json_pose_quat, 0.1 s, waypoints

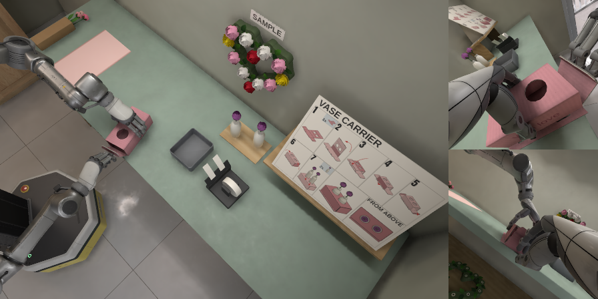R 560 -72 822, 52 47 -71, 53 48 70, 8, tips 17 39 135, 24 62 135, 7 64 136, -11 64 131. L 677 26 845, 3 -4 -100, -68 74 -5, 88, tips 10 2 134, 24 -102 135, 7 -103 135, -11 -103 131. Base. Camera 857 -641 1930, 13 38 -91, 95 -32 0
{"right": {"position": [0.560, -0.072, 0.822], "rotation": [0.153, 0.376, 0.845, 0.348], "gripper": 0.008, "thumb": [0.017, 0.039, 0.135], "index": [0.024, 0.062, 0.135], "middle": [0.007, 0.064, 0.136], "ring": [-0.011, 0.064, 0.131]}, "left": {"position": [0.677, 0.026, 0.845], "rotation": [0.008, -0.363, 0.932, -0.025], "gripper": 0.088, "thumb": [0.010, 0.002, 0.134], "index": [0.024, -0.102, 0.135], "middle": [0.007, -0.103, 0.135], "ring": [-0.011, -0.103, 0.131]}, "base": [0.000, 0.000, 0.000]}

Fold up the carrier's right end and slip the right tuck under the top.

{"right": {"position": [0.572, -0.060, 0.842], "rotation": [0.154, 0.375, 0.845, 0.349], "gripper": 0.010, "thumb": [0.016, 0.038, 0.135], "index": [0.024, 0.063, 0.136], "middle": [0.007, 0.069, 0.138], "ring": [-0.011, 0.063, 0.131]}, "left": {"position": [0.676, 0.026, 0.844], "rotation": [0.009, -0.363, 0.931, -0.022], "gripper": 0.073, "thumb": [0.007, -0.016, 0.135], "index": [0.024, -0.093, 0.136], "middle": [0.007, -0.098, 0.135], "ring": [-0.011, -0.099, 0.131]}}
